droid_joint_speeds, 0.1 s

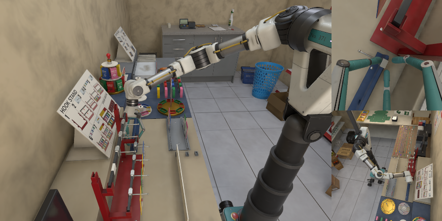R joints 56 35 -72 62 84 -63 20, 670 -244 55, 8 34 -94, 100 -3 8, 28, tips 0 -20 199, 17 10 199, -18 11 199. Torso joints 523. Base. Camera 531 526 760, -5 -83 -55, -100 6 0

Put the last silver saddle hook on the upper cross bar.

[0.00, 0.00, 0.00, 0.00, 0.00, 0.00, 0.00, 0.87, 0.000, -0.015, 0.001, -0.013, -0.012, 0.000, 0.017, -0.011, 0.000, 0.000, 0.000, 0.000, 0.00]
